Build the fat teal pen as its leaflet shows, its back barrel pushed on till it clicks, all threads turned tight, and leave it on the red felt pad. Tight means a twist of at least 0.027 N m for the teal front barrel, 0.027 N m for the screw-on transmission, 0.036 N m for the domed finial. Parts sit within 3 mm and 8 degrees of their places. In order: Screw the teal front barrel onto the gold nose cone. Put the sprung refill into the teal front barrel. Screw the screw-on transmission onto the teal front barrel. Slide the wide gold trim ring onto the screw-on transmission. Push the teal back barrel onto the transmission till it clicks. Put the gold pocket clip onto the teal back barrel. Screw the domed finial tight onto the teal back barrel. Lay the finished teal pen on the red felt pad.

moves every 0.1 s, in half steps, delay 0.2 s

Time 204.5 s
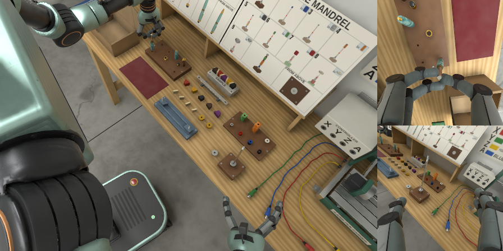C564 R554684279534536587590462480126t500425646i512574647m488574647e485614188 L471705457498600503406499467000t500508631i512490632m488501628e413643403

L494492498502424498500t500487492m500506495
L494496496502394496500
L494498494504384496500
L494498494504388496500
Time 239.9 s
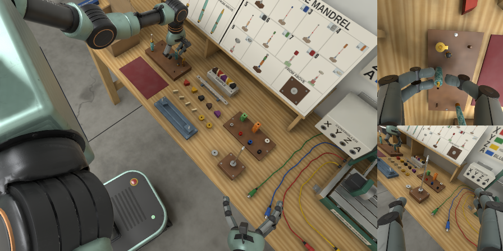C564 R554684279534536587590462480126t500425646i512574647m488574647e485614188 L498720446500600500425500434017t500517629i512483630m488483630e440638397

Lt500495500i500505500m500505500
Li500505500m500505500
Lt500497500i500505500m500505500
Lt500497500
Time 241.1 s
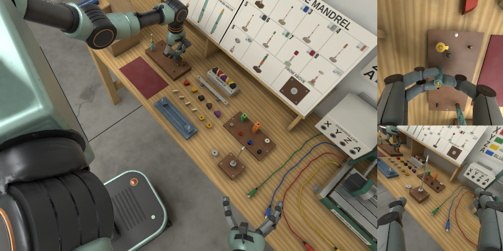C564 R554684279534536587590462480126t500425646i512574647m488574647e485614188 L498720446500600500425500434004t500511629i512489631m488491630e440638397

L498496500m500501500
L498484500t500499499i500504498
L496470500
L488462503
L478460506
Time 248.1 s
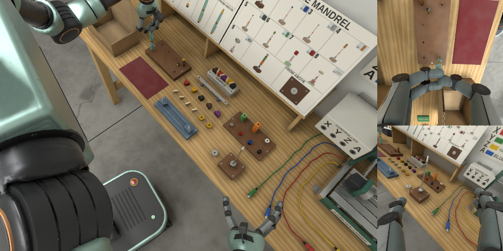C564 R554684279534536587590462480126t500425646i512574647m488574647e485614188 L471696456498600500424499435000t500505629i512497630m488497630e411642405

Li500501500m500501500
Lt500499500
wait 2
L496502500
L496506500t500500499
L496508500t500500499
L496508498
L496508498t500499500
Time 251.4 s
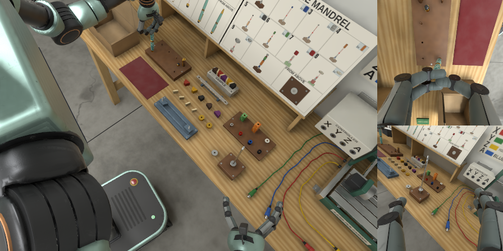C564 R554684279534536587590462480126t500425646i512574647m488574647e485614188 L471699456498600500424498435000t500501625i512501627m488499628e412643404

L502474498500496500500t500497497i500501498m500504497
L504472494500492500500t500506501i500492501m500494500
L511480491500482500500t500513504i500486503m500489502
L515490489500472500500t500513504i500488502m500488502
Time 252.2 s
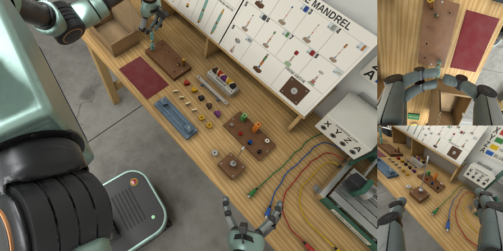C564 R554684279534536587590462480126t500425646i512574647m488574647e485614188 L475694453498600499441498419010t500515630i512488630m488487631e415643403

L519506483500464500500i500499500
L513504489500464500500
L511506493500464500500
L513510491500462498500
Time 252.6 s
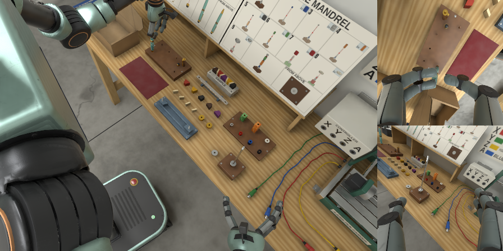C564 R554684279534536587590462480126t500425646i512574647m488574647e485614188 L480695450498600500468499405012t500515630i512486631m488486631e419644401

L517512487500462498500
L517512487502464500500
L517512487502464500500
L517514487500464500500
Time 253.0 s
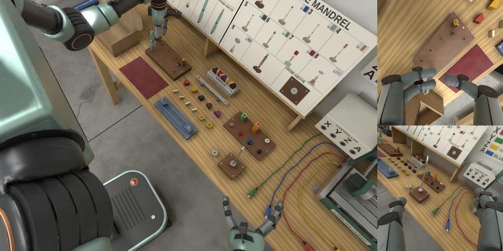C564 R554684279534536587590462480126t500425646i512574647m488574647e485614188 L484697448498600500495499400012t500515630i512486631m488486631e423644398

L517514487500462500500
L517512487500462498500
L515512487502462498500
L515512489502464500500
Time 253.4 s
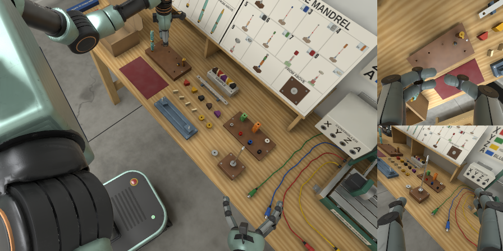C564 R554684279534536587590462480126t500425646i512574647m488574647e485614188 L488700445498600499519499402012t500515630i512486631m488486631e426645396

L517514487500464500500
L517512487500464500500
L517514487500462500500
L517512487500462498500
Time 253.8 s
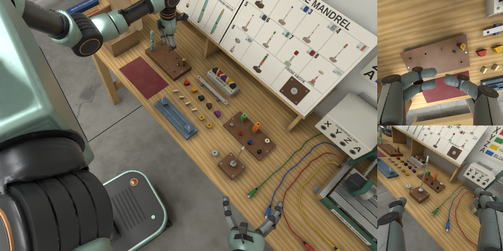C564 R554684279534536587590462480126t500425646i512574647m488574647e485614188 L491703443499600499545500411012t500515630i512486631m488486631e430645394

L515512489502464498500
L515512487502464500500
L517514487500462500500
L517512487500462498500
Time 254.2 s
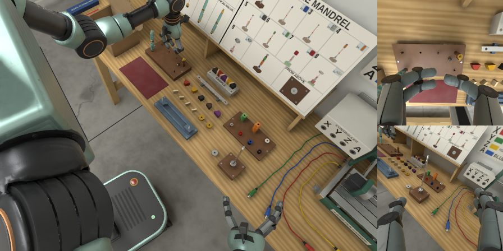C564 R554684279534536587590462480126t500425646i512574647m488574647e485614188 L495706440499600500567500426012t500515630i512486631m488486631e433644392

L517512487500464498500
L517514487500464500500
L517512487500464500500
L517512487502462500500
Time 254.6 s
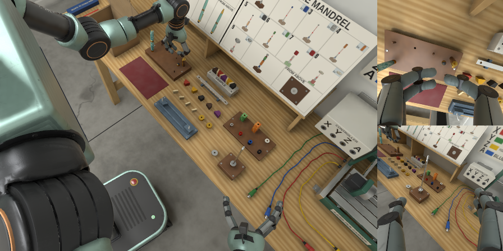C564 R554684279534536587590462480126t500425646i512574647m488574647e485614188 L500710437499600499587500450012t500515630i512486631m488486631e436644390

L515512489502464500500
L513512489500466498500
L513508491500472498500
L509506493500480500500
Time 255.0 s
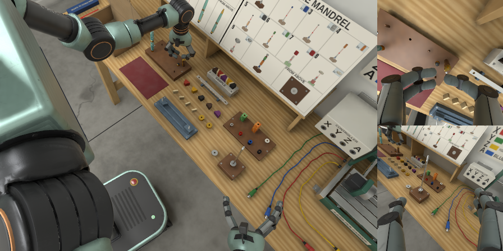C564 R554684279534536587590462480126t500425646i512574647m488574647e485614188 L503712435499600500596501471012t500515630i512486631m488486631e440643389

hold
L498500500500496500500
hold
hold
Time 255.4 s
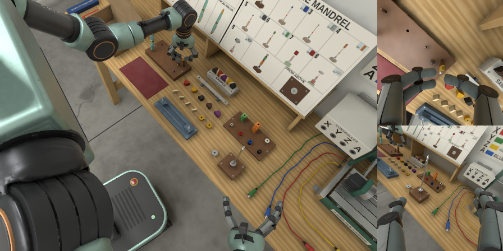C564 R554684279534536587590462480126t500425646i512574647m488574647e485614188 L505714433500600500599500483012t500515630i512486631m488486631e441642388

hold
hold
L496512498504502494500
L496524498509502489500
L494526498
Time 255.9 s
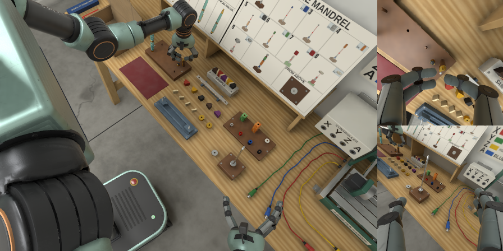C564 R554684279534536587590462480126t500425646i512574647m488574647e485614188 L505716433502600502599498483012t500515630i512486631m488486631e440643388

L496520500504500496500
hold
L498504500
hold
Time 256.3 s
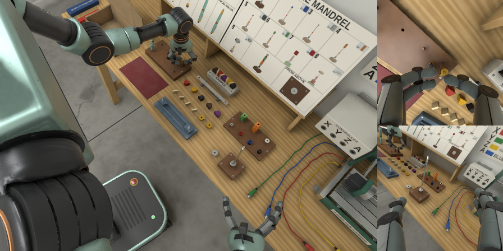C564 R554684279534536587590462480126t500425646i512574647m488574647e485614188 L505719433505600505598496483012t500515630i512486631m488486631e438644386

hold
hold
L498498500
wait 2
L498498502
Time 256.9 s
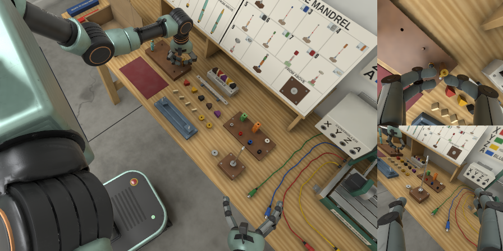C564 R554684279534536587590462480126t500425646i512574647m488574647e485614188 L505719433505600505598496483012t500515630i512486631m488486631e438644386

L498496502t500496500i500504500m500504500
Lt500495500i500505500m500505500
Lt500495500i500505500m500505500
Lt500501500i500505500m500505500
Li500505500m500505500
Lt500500499i500500499m500500499
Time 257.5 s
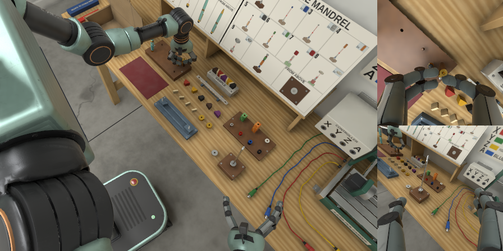C564 R554684279534536587590462480126t500425646i512574647m488574647e485614188 L505719433505600505598496483003t500511630i512491631m488491631e438644386

Lt500497498i500500499m500500499
hold
Lt500497499i500501500m500501500
hold
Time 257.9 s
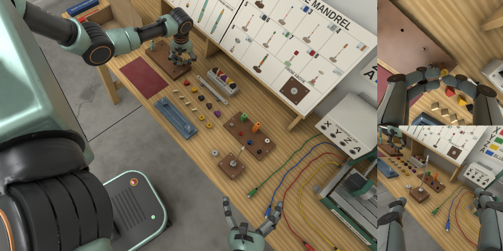C564 R554684279534536587590462480126t500425646i512574647m488574647e485614188 L505719433505600505598496483002t500512629i512492630m488493630e438644386

hold
Li500502499
Lt500498500
Lm500501500
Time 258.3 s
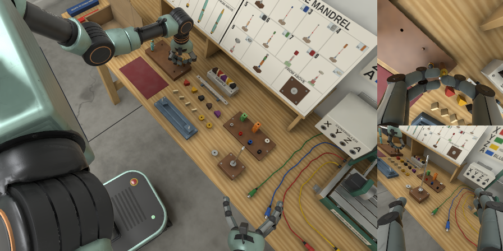C564 R554684279534536587590462480126t500425646i512574647m488574647e485614188 L505719433505600505598496483000t500510629i512492631m488494630e438644386

L498500504t500498499i500502499
hold
Lt500498499i500503499m500501499
hold
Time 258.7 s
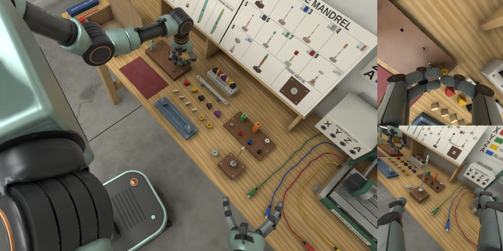C564 R554684279534536587590462480126t500425646i512574647m488574647e485614188 L505719433505600505598496483000t500509629i512493630m488494630e438644386

L496498504t500497499i500504499m500502499
L496494502t500496498i500504498
L496488502m500502499
L498486502t500496498i500505498
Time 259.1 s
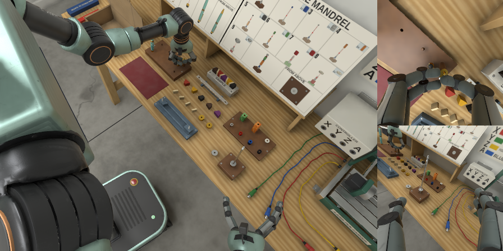C564 R554684279534536587590462480126t500425646i512574647m488574647e485614188 L505719433505600505598496483000t500509629i512493631m488496629e438644386

L498488502t500498499i500504498m500501500
L498492502t500498499
L498494502m500502500
Lt500497499i500505498
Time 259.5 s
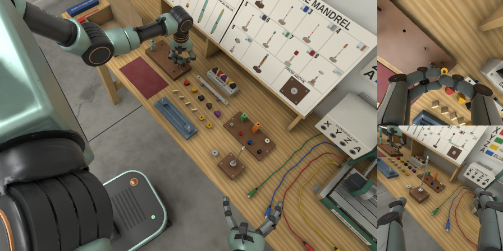C564 R554684279534536587590462480126t500425646i512574647m488574647e485614188 L505717433505600505598496483000t500507628i512494630m488496629e438645386

Lt500498499i500504498
Lt500500501i500502499m500499501
Lt500499500i500503498m500499500
L496502500
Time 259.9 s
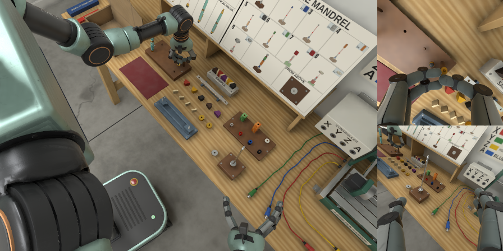C564 R554684279534536587590462480126t500425646i512574647m488574647e485614188 L505716433505600505598496483000t500507628i512494631m488497629e438645386

L496504500t500498499i500504498m500501499
L496504500i500503498m500501500
L496504500t500499500i500502499m500500501
L496506500i500503498
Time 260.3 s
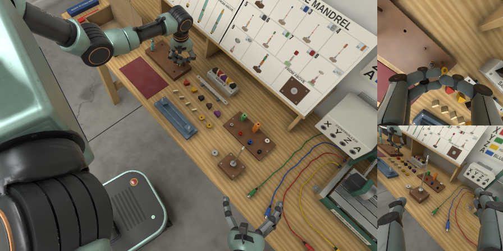C564 R554684279534536587590462480126t500425646i512574647m488574647e485614188 L505717433505600505598496483000t500507628i512494631m488496629e437645386

Lm500501499
L498504502i500503499m500500499
hold
hold
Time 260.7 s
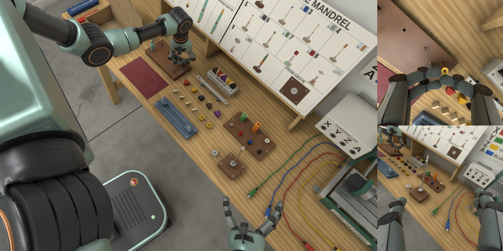C564 R554684279534536587590462480126t500425646i512574647m488574647e485614188 L505718433505600505598496483000t500508629i512494630m488496630e438645386

Li500502498
Lt500499500i500501500
Lt500501500i500499500m500499500
Lt500502500i500498500m500498500
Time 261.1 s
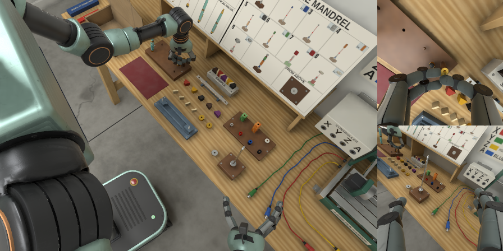C564 R554684279534536587590462480126t500425646i512574647m488574647e485614188 L505718433505600505598496483000t500508629i512494631m488496629e438645386

Lt500504500i500497500m500496500
Lt500505500i500496499m500495500
Lt500508501i500494500m500493501
L498498500t500507501m500494501
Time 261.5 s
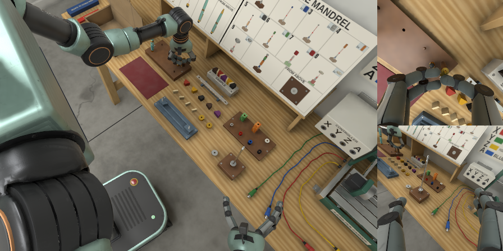C564 R554684279534536587590462480126t500425646i512574647m488574647e485614188 L505718433505600505598496483001t500510629i512491631m488493629e438645386

Lt500505501i500497500
Lt500500501
Lt500498500m500499500
L498502500
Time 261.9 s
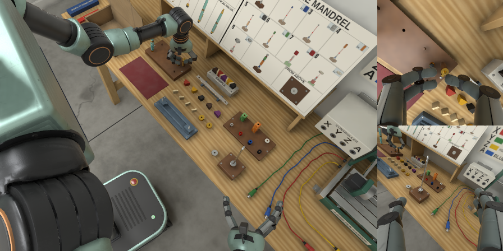C564 R554684279534536587590462480126t500425646i512574647m488574647e485614188 L505718433505600505598496483014t500517630i512486631m488487630e438645386

L498504500
L498504500
L498504502
hold
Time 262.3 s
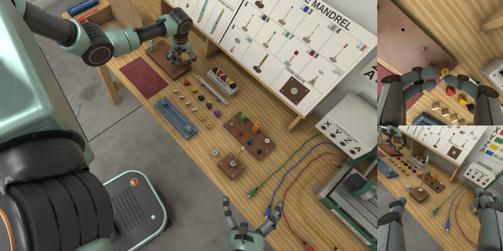C564 R554684279534536587590462480126t500425646i512574647m488574647e485614188 L505719433505600505598496483012t500515630i512486630m488487630e438645386

hold
L498498500
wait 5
L498498498
hold
hold
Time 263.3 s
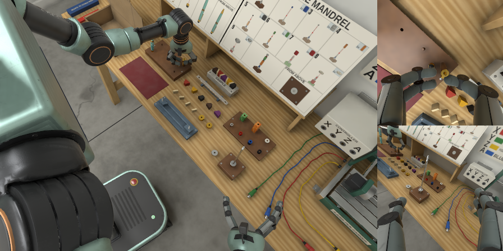C564 R554684279534536587590462480126t500425646i512574647m488574647e485614188 L505720433505600505598496483012t500515629i512486630m488487630e438645386

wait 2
Lt500496500i500504500m500504500
Lt500495500i500505500
Lt500495500i500505500m500505500
Lt500496500i500505500m500505500
Lt500496500i500505500m500505500
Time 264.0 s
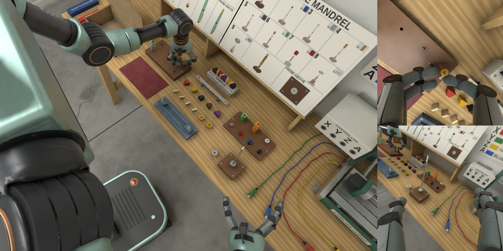C564 R554684279534536587590462480126t500425646i512574647m488574647e485614188 L505720433505600505598496483004t500511630i512490631m488490630e438645386

Lt500496500i500505500m500504500
L498500502t500500499i500500499m500499500
Lt500499498i500502498m500500499
Lt500497497i500504497m500501498
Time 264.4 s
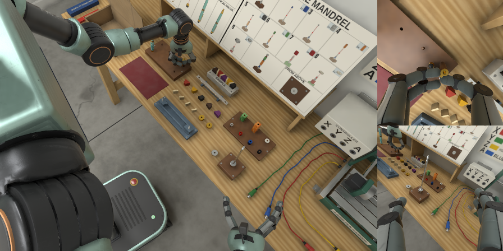C564 R554684279534536587590462480126t500425646i512574647m488574647e485614188 L505720433505600505598496483000t500508630i512493632m488495630e438645386

Lt500496497m500503498
hold
Li500505498
hold
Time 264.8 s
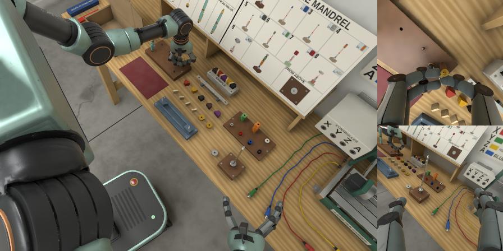C564 R554684279534536587590462480126t500425646i512574647m488574647e485614188 L505720433505600505598496483000t500508629i512493630m488496629e438644386

Lt500497498i500504498
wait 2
L498496500
L498494500
L498492500
L496490500
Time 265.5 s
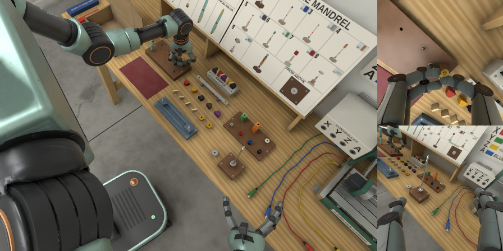C564 R554684279534536587590462480126t500425646i512574647m488574647e485614188 L505720433505600505598496483000t500508629i512493631m488496628e438645386

L496488500
L496488500
L498492500
Lt500497499i500504498m500501500
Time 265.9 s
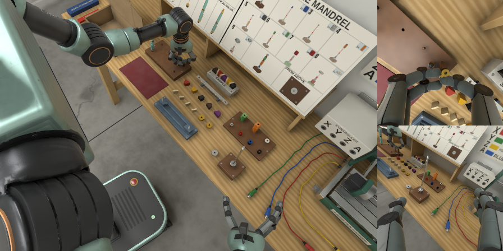C564 R554684279534536587590462480126t500425646i512574647m488574647e485614188 L505718433505600505598496483000t500508629i512493630m488496628e437645386

Lt500497499
Lt500497499m500502500
hold
Li500502500
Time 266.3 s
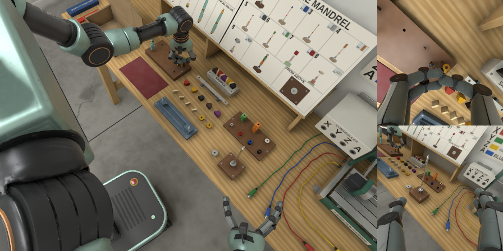C564 R554684279534536587590462480126t500425646i512574647m488574647e485614188 L505717433505600505598496483000t500506628i512496629m488496629e438645386

hold
Li500503499
Lt500498499i500502499
Lt500500501i500500501m500500501
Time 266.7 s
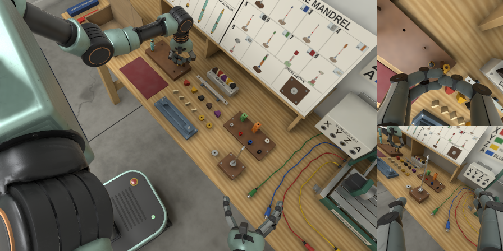C564 R554684279534536587590462480126t500425646i512574647m488574647e485614188 L505717433505600505598496483000t500506628i512496630m488497629e438645386

hold
hold
Lt500499499i500501500
L496500500
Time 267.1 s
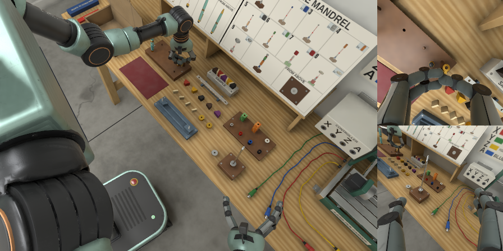C564 R554684279534536587590462480126t500425646i512574647m488574647e485614188 L505717433505600505598496483000t500506629i512496630m488496630e438645386

L494502498
L492504495
L490510493
L488516493
L489520491
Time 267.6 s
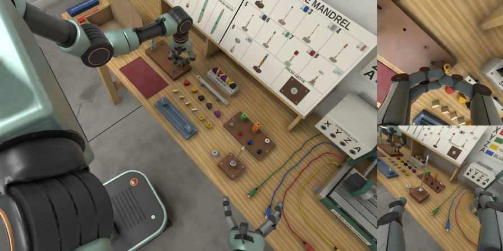C564 R554684279534536587590462480126t500425646i512574647m488574647e485614188 L504717433505600505598496483000t500506629i512498629m488496630e437646385

L489524489
L489528487i500498503m500501500
L489530487
L498506500
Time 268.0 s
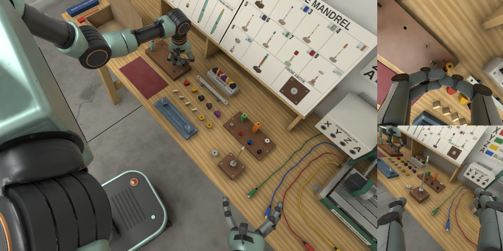C564 R554684279534536587590462480126t500425646i512574647m488574647e485614188 L503720431505600505598496483000t500506628i512498629m488496630e436647384

hold
hold
hold
L496498500
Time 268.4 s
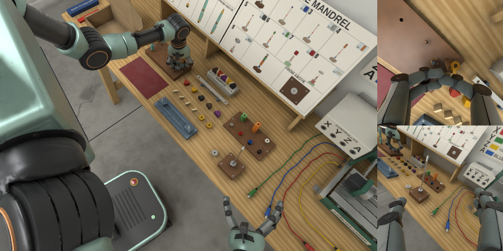C564 R554684279534536587590462480126t500425646i512574647m488574647e485614188 L503723430505600505598496483000t500506629i512497630m488496630e436647384

L498500502
L500498504
L502498506
L502498506
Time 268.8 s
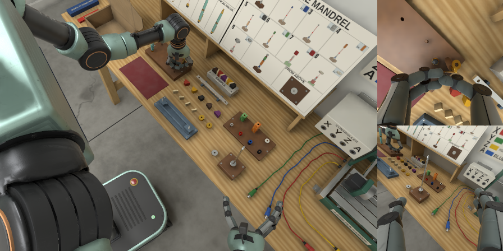C564 R554684279534536587590462480126t500425646i512574647m488574647e485614188 L502723430505600505598496483000t500506629i512497630m488496630e436647384

L500500506
L500500506
L500500506
L500500506
